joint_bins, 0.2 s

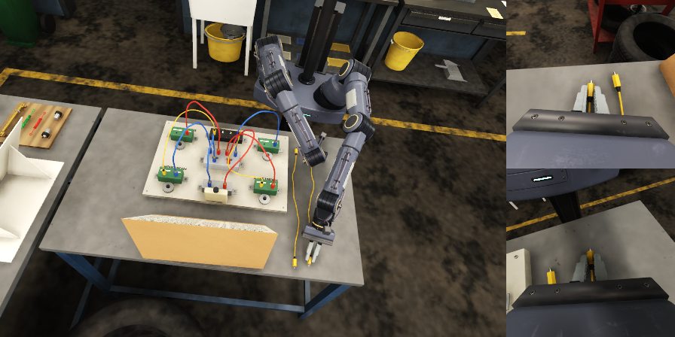R joints -24 85 17 59 -5 84 46, 346 141 -2, -71 2 -70, 2 100 0, 12. L joints 8 85 13 28 -53 25 -158, 844 236 -2, 71 4 -70, 6 -100 0, 12. Torso joints 581. Base. Camera 1311 44 1108, -57 -10 -82, -31 94 10

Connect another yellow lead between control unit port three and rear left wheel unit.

126 119 128 135 127 129 129 0 122 110 112 154 123 130 157 1 128 128 128 128
